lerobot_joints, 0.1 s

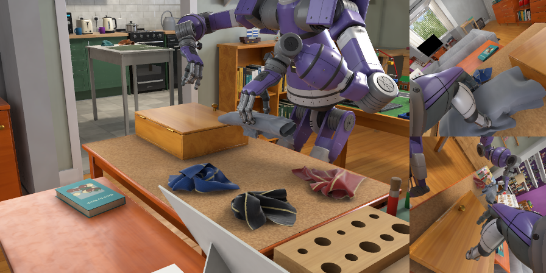R joints 53 82 -40 130 96 -49 -58, 382 -209 967, 34 0 -94, 0 100 0, 54, tips 15 6 126, 19 91 127, 4 58 112, -12 64 115. L joints 35 44 -13 132 32 -91 34, 442 231 938, 0 0 -100, -100 3 0, 60, tips 17 2 124, 21 -74 125, 4 -72 126, -13 -70 122. Torso joints 454. Base. Camera 1199 1093 1239, -54 -79 -30, -83 56 -1
{"right_j1.pos": 53.1, "right_j2.pos": 81.6, "right_j3.pos": -39.7, "right_j4.pos": 130.5, "right_j5.pos": 95.7, "right_j6.pos": -49.3, "right_j7.pos": -58.3, "right_grip.pos": 56, "right_thumb_x.pos": 15.0, "right_thumb_y.pos": 5.8, "right_thumb_z.pos": 125.7, "right_index_x.pos": 19.3, "right_index_y.pos": 90.7, "right_index_z.pos": 127.0, "right_middle_x.pos": 4.0, "right_middle_y.pos": 58.4, "right_middle_z.pos": 112.1, "right_ring_x.pos": -12.5, "right_ring_y.pos": 64.0, "right_ring_z.pos": 115.4, "left_j1.pos": 35.4, "left_j2.pos": 44.3, "left_j3.pos": -13.0, "left_j4.pos": 131.9, "left_j5.pos": 32.3, "left_j6.pos": -90.6, "left_j7.pos": 34.3, "left_grip.pos": 62, "left_thumb_x.pos": 16.9, "left_thumb_y.pos": 2.0, "left_thumb_z.pos": 124.0, "left_index_x.pos": 21.1, "left_index_y.pos": -73.6, "left_index_z.pos": 125.2, "left_middle_x.pos": 4.2, "left_middle_y.pos": -72.2, "left_middle_z.pos": 125.7, "left_ring_x.pos": -12.7, "left_ring_y.pos": -70.0, "left_ring_z.pos": 121.8, "t1.pos": 453.6, "forward.pos": 0.0, "left.pos": 0.0, "turn_left.pos": 0.0}

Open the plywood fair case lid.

{"right_j1.pos": 53.1, "right_j2.pos": 81.6, "right_j3.pos": -39.8, "right_j4.pos": 130.5, "right_j5.pos": 95.7, "right_j6.pos": -49.3, "right_j7.pos": -58.3, "right_grip.pos": 73, "right_thumb_x.pos": 15.0, "right_thumb_y.pos": -11.6, "right_thumb_z.pos": 123.4, "right_index_x.pos": 15.4, "right_index_y.pos": 105.7, "right_index_z.pos": 123.0, "right_middle_x.pos": 6.0, "right_middle_y.pos": 44.4, "right_middle_z.pos": 76.1, "right_ring_x.pos": -9.5, "right_ring_y.pos": 40.0, "right_ring_z.pos": 67.4, "left_j1.pos": 35.6, "left_j2.pos": 44.3, "left_j3.pos": -13.0, "left_j4.pos": 131.8, "left_j5.pos": 32.5, "left_j6.pos": -90.8, "left_j7.pos": 34.3, "left_grip.pos": 47, "left_thumb_x.pos": 15.7, "left_thumb_y.pos": -21.5, "left_thumb_z.pos": 123.9, "left_index_x.pos": 20.9, "left_index_y.pos": -61.6, "left_index_z.pos": 122.6, "left_middle_x.pos": 4.5, "left_middle_y.pos": -64.6, "left_middle_z.pos": 123.5, "left_ring_x.pos": -12.5, "left_ring_y.pos": -66.5, "left_ring_z.pos": 120.9, "t1.pos": 453.6, "forward.pos": 0.0, "left.pos": 0.0, "turn_left.pos": 0.0}
